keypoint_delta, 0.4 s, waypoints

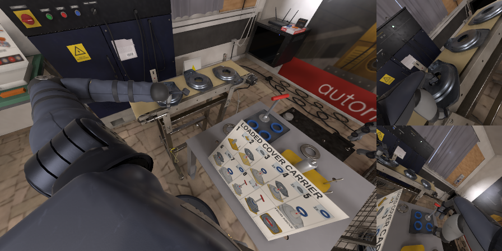R 463 306 160, -5 93 37, -11 -37 92, 22, tips 15 28 125, 24 65 125, 7 65 125, -10 40 66, -22 39 60. L -106 484 508, -2 99 16, 9 16 -98, 61, tips 15 -11 124, 23 -87 125, 7 -87 125, -10 -40 60, -21 -40 54. Base. Head 38 54. Camera 1398, 0 81 59, 100 0 0

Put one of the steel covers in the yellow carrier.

R501500498500498505501501497t500500500i500500500m500500500r500500500l500500500 L500435500498496522502504478t501467494i500520499m498523495r500499497l500499497
